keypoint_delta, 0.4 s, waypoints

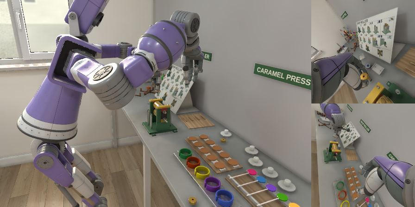R 126 198 788, 1 100 0, 49 0 87, 37, tips 15 21 124, 23 73 125, 6 73 125, -10 40 66. L 12 388 1277, 0 100 0, 1 0 -100, 19, tips 15 -31 124, 24 -64 125, 6 -65 124, -10 -42 56. Base. Camera 592, 0 35 94, 100 -1 0

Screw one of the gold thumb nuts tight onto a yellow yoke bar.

R500500500498501496502500504t500500500i500499500m500501500r500500500 L521502469506500517494500486t502486496i498508497m500508497r500500500
